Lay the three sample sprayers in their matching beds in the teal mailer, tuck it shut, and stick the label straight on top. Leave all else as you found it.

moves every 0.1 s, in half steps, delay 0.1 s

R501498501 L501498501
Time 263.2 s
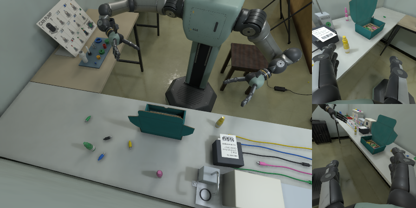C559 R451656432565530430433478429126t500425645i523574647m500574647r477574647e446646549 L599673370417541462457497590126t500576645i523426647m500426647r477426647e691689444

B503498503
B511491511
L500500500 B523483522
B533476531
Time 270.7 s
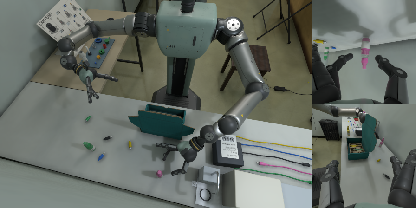C559 R431656367583530452457478412126t500424645i523603629m500574647r477603629e392647477 L510689281429556457552500415055t500538645i523397629m500465647r477397629e617659361

hold
hold
hold
L504496504
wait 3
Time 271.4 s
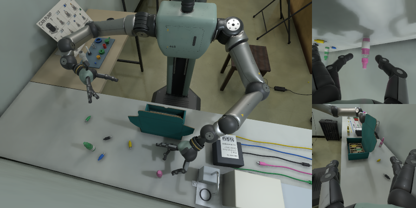C559 R431656367583530452457478412126t500424645i523603629m500574647r477603629e392647477 L510689281429556457552500415055t500538645i523397629m500465647r477397629e618659361

L497502497t500497500m500503500
L493506493t500495500m500505500
L486510489t500495500m500505500
L479514485t500499500m500501500
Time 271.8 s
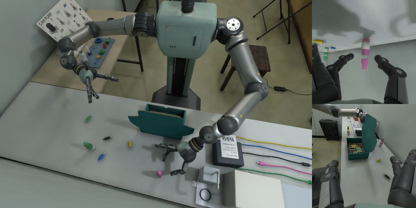C559 R431656367583530452457478412126t500424645i523603629m500574647r477603629e392647477 L508691279430556457552500415048t500535645i523397629m500469647r477397629e615659360

L473518482t500492498i500502502m500512497r500502502
L474520481t500498500i500500501m500501500r500500501
L477518480t500494499i500501501m500508499r500501501
L477516480t500500501i500500499m500496501r500500499
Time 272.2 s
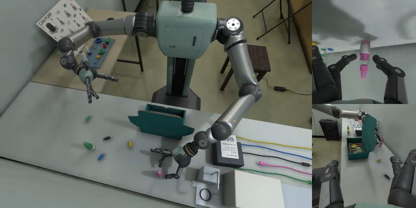C559 R431656367583530452457478412126t500424645i523603629m500574647r477603629e392647477 L502695275429556457552500415039t500531645i523398629m500474646r477398629e607659358

L484510487499498501500t500501500
L491506494i500497497r500497497
L496502499t500501500
Li500496496r500496496
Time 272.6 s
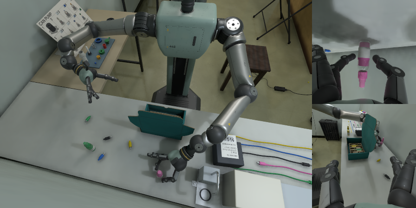C559 R431656367583530452457478412126t500424645i523603629m500574647r477603629e392647477 L499697272429556456553500415042t500531645i523401632m500471647r477401632e604659358

Li500496496r500496496
hold
Lt500499500i500497497m500502500r500497497
Lt500495500m500505500
Lt500492500m500508500
Lt500489500m500510500
